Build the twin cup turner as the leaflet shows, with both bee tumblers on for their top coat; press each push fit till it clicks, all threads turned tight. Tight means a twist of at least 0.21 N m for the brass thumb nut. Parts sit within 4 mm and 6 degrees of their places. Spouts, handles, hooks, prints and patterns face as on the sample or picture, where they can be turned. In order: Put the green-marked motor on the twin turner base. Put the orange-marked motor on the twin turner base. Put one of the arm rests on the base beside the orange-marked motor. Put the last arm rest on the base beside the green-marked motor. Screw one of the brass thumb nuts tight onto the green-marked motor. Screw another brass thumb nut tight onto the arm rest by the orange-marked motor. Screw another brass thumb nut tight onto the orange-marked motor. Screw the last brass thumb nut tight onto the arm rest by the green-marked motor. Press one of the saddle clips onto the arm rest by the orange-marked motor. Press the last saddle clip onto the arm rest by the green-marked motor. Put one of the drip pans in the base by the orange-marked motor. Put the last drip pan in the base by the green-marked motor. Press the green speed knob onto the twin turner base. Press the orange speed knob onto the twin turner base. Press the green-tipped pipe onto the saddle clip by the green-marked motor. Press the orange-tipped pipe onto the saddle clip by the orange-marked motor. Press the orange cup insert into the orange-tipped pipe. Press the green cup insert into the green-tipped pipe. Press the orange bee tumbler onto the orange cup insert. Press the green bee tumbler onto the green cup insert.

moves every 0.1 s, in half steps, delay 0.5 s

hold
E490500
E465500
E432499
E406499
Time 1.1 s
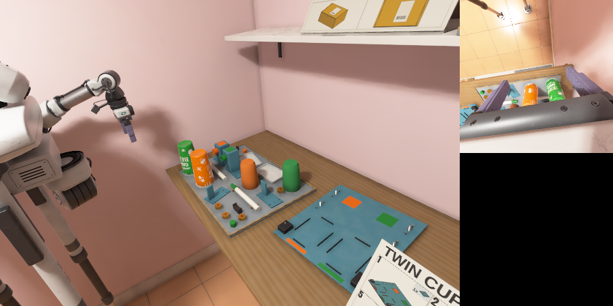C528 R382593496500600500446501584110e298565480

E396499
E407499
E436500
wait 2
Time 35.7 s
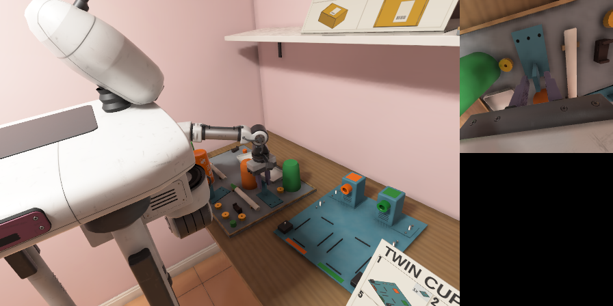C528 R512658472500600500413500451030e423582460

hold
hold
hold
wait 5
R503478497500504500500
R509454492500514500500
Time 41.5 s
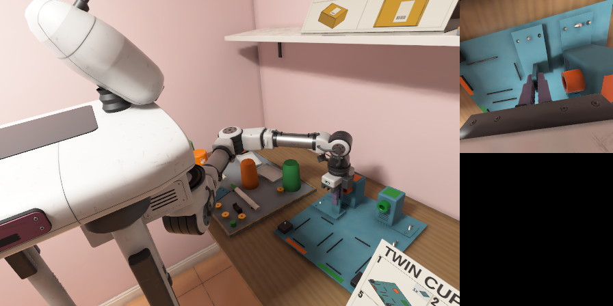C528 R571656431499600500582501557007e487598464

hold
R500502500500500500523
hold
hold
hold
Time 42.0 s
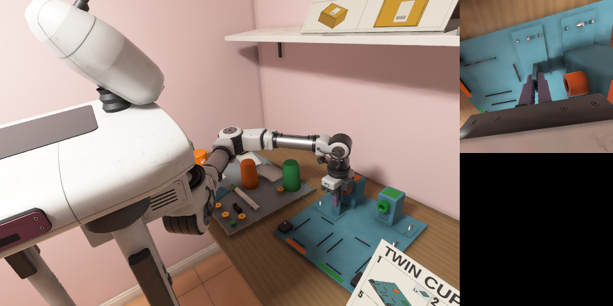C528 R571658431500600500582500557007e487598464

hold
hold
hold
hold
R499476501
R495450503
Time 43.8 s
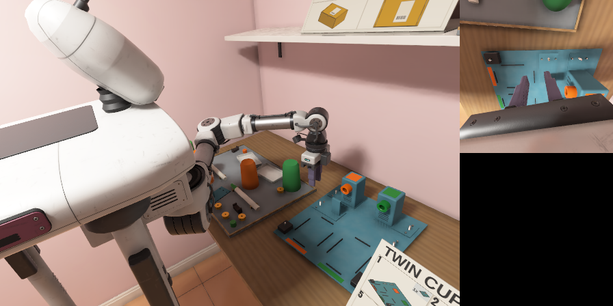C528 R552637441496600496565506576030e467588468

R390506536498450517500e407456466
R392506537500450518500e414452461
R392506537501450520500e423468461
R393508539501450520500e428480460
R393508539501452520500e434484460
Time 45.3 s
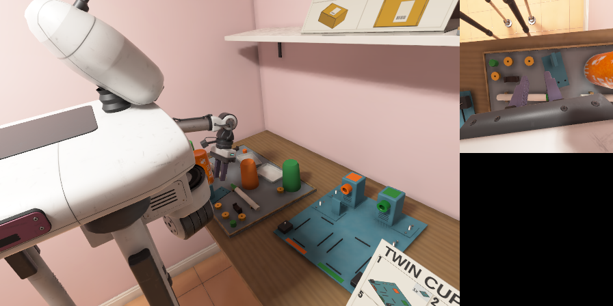C528 R466642472472592472435503576030e403575446

hold
hold
hold
R501500499
R501502499
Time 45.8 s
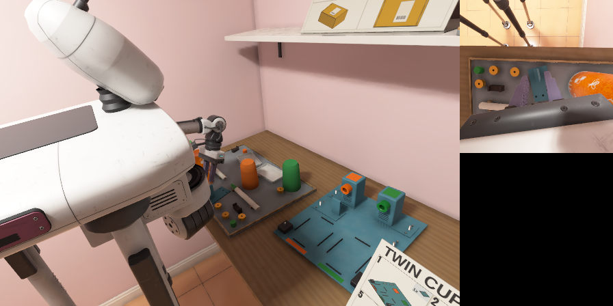C528 R455644476471591472430500572030e398576442

hold
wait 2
R500518497
R498538496
R497546495
R497544495e499516504
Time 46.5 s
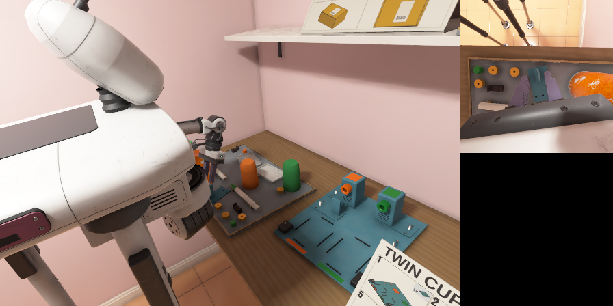C528 R455644476471591472431500572030e398576442

R498534496
R497524497
R499514499
hold
hold
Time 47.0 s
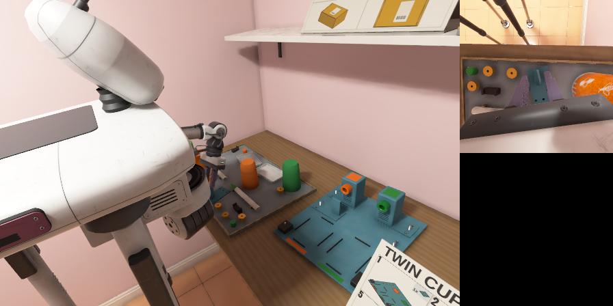C528 R455652475471591472430500572030e397580443

R500500500499500499470
hold
R500500500500500500500
hold
hold
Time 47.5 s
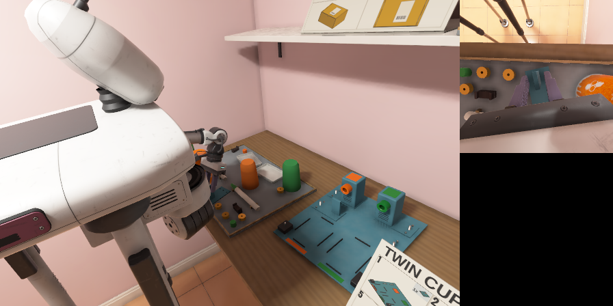C528 R455656474471591472430500572030e397582444

hold
hold
hold
hold
hold
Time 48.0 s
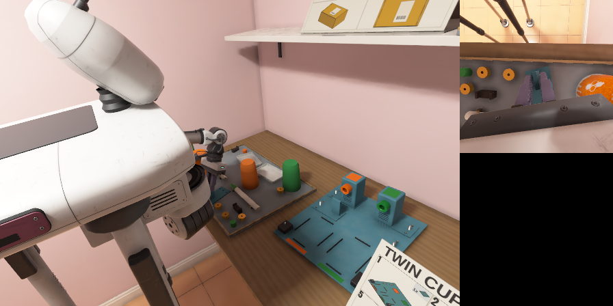C528 R455656474471591471430500572009e397582444

R508480494
R522460487500504500500
R548450473501510496500
R573452458503516494500e529474515
R590460447501526493500e541478526
R600468445501534490500e552486535
R604476443502540489500e560492540
R606480442504542490500e572492543
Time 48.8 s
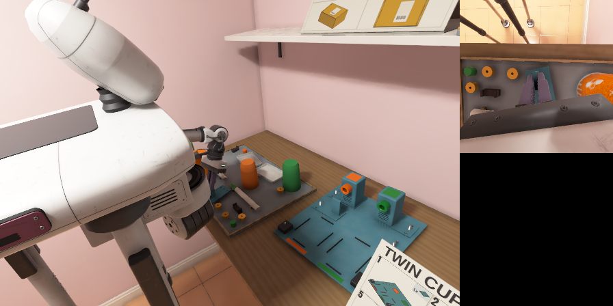C528 R457653473470591472431500573007e398580444

R604484443504544493500e583494545
R606484444504544493500e593492543
R606484444504544493500e604492539
R606484444503544494500e612492533
R607484446503544497500e622492526
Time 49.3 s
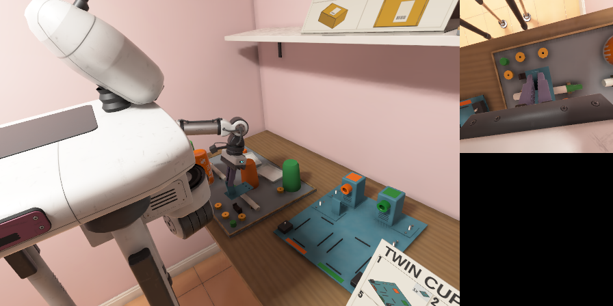C528 R481643460471594481453503588007e409575451

R609484447503544497500e627492517
R608484449504544498500e629490505
R606486447504544498500e630494495
R608488449504544501500e631498485
R608488449503542503500e630498474
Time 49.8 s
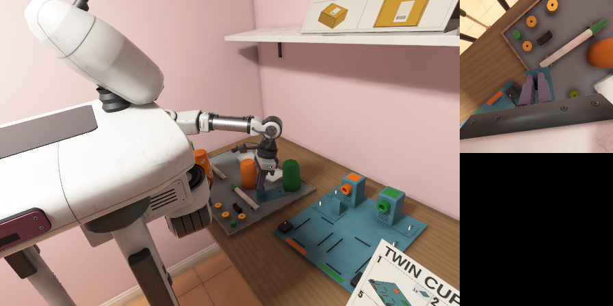C528 R509639444472596496492501600007e436573462

R609492447504542504500e628500464
R610496448504544504500e625506456
R609502450506544505500e619510448
R609508450505542507500e616518440
R608518449505540510500e609522431
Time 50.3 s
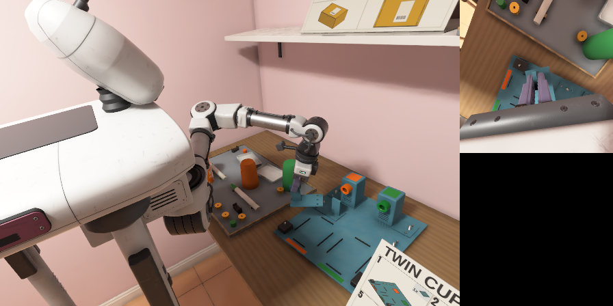C528 R538635430473596511533498594007e472572463

R605530452503536508500e601524426
R591540458503528505500
R572546468503518503500
R546546482
R524540492500502500500
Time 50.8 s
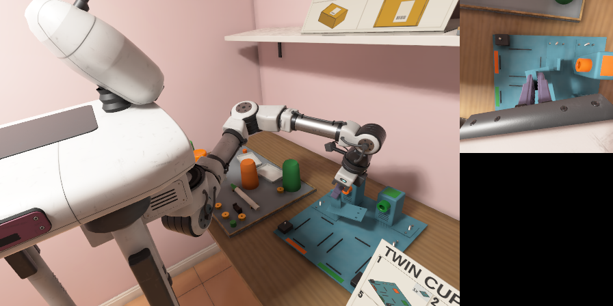C528 R567635415475593525567498574007e505574450

R508524500
R501508501
hold
hold
hold
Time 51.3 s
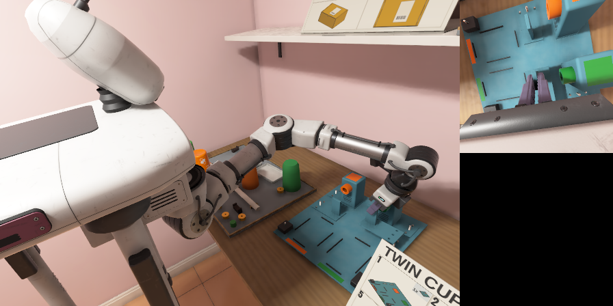C528 R589646405476591533582500558007e526582434

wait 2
R500502500501500499500
R500504500
R500506500
R500506500
R500506500
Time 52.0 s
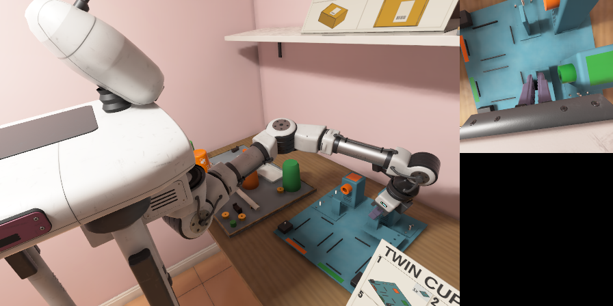C528 R590649405476591533582501558007e527584433

R500506500
R500506500
R500508500
R500508500
R500508500
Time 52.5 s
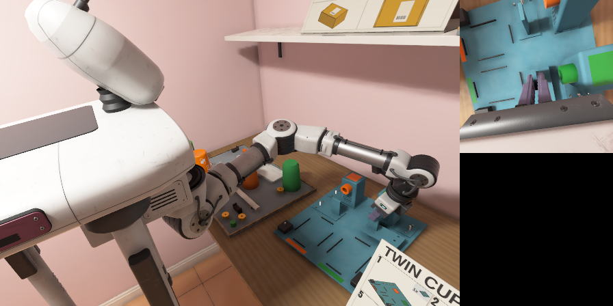C528 R590651405477591533582500558007e527585433

R500508500e501498499
R499508499
R499506499
R500506500
R500506500
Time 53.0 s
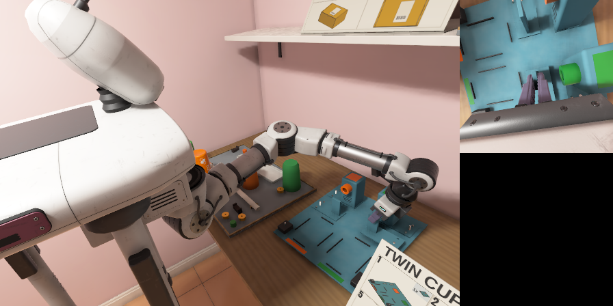C528 R590653405477591534582500558007e527587433

R500504500
hold
hold
R500502500500500500523
hold
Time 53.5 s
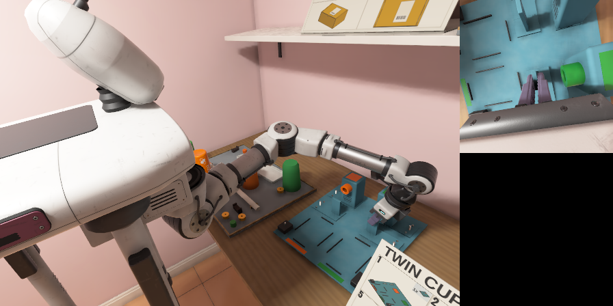C528 R589656405477591534582500558007e527587433

hold
hold
hold
hold
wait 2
R499474501
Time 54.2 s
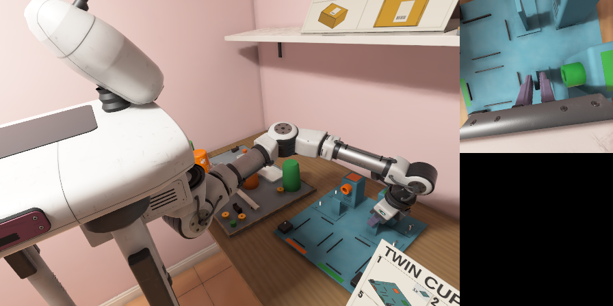C528 R589656405476591533582500558022e528588433

R496448504
R487430512497504500500e478456513
R477426523496508502500
R464436535493518502500
R450458547490530502503
R437480559486542504500
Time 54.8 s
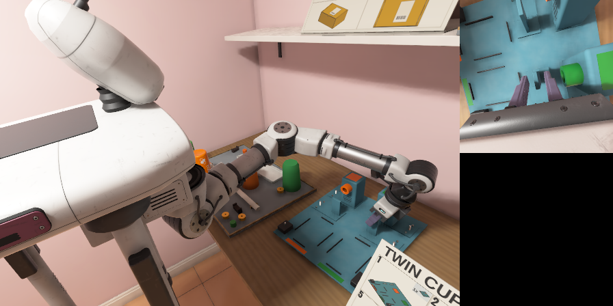C528 R589653405477591533582500558030e527587434

R427496566483550504505e401494575
R420508568483556504500e384498576
R419514567485558502509e379510569
R420518568486558501500e376520561
R420520568487558499500e373526550
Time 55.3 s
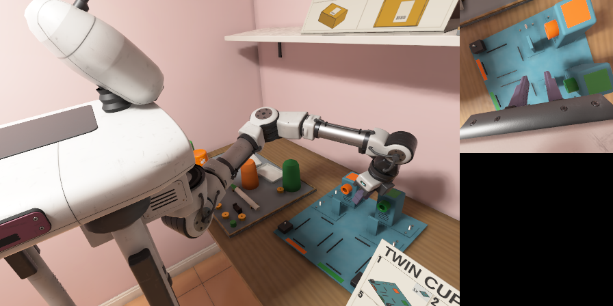C528 R580638414482593531591504542030e516577442

R422520567490558499500e369526539
R423522568490558499500e364532529
R428524572493558499500e365538519
R431524578496560496503e369540506
R437524580497560495500e376536494
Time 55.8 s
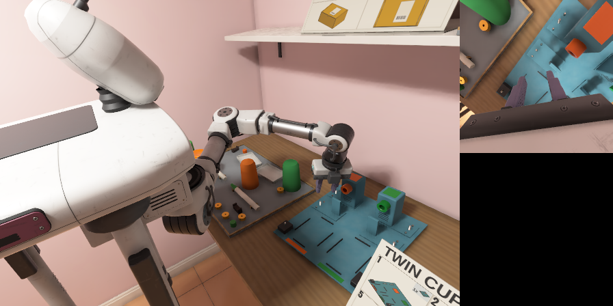C528 R559641432495597524599507490039e486579461

R442526583497558495500
R452528583498548496500
R461528577501536496500
R475528558501522499500
R487526539501510499500
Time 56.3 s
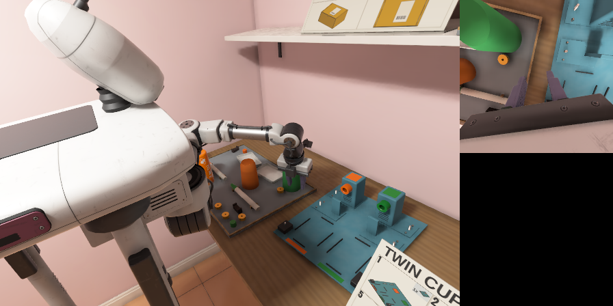C528 R539647452509598516580503440039e450588468

R494516519e494502497
R497506506
hold
hold
R500516500
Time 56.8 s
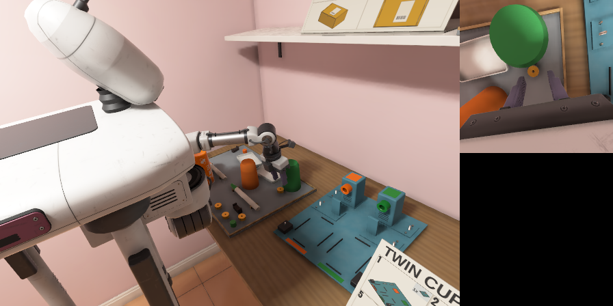C528 R529654471517598511555500416042e428598464

R501534499
R503542500
R503540500
R503532500
R500524500
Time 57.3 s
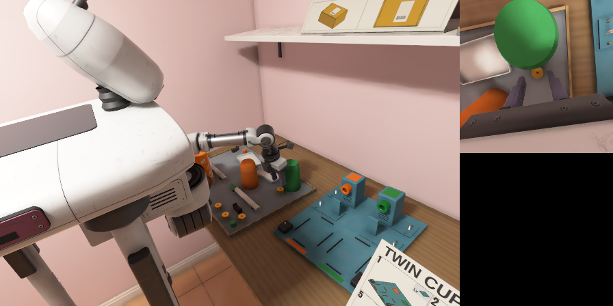C528 R528656473518598511555500416042e427598464

R500512500
hold
hold
R500500500499500501460
R500500500499500501460
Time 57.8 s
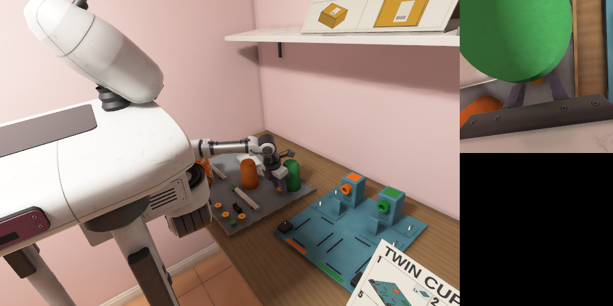C528 R529666473517598511555500416042e427604464

R500500500500500500460
R500500500
hold
hold
hold
R500500500500500500472
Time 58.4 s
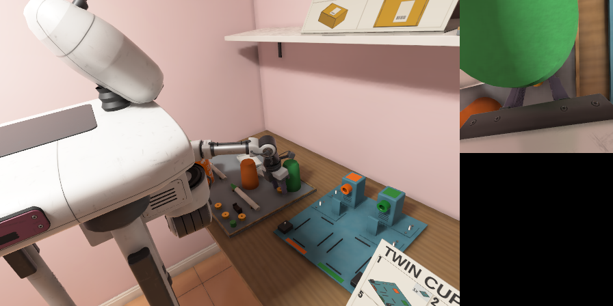C528 R529667473517598511555500416042e428605464

hold
hold
hold
hold
hold
